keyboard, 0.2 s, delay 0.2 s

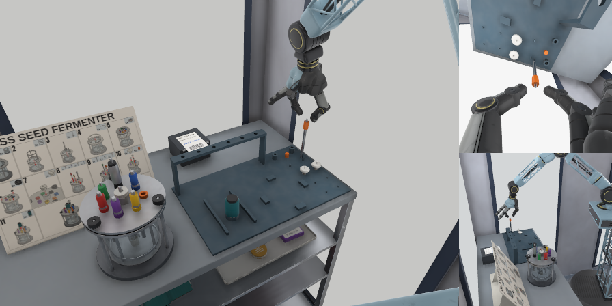R 249 491 917, 15 97 21, -71 -4 71, 32, tips 0 -29 176, 30 125 157, 0 26 178, -30 124 157. Camera 690, -1 58 82, 100 1 0

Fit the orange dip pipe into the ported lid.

> d2 f9 w2 x2 thumb 0 -1 0 middle 0 2 1 ring 0 0 -1
